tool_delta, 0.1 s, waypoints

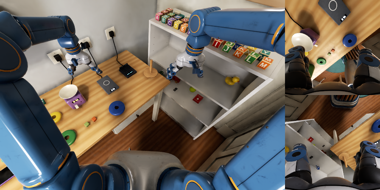R 184 392 385, 0 100 0, -100 0 5, 115, tips 0 -72 116, 15 70 117, -15 70 117. L -302 435 457, 0 100 0, 100 0 -5, 115, tips 0 72 116, 15 -71 117, -15 -71 117. Camera 712, -1 82 57, 100 1 0

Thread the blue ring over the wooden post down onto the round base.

R500500518500500500500 L500500519500500500500
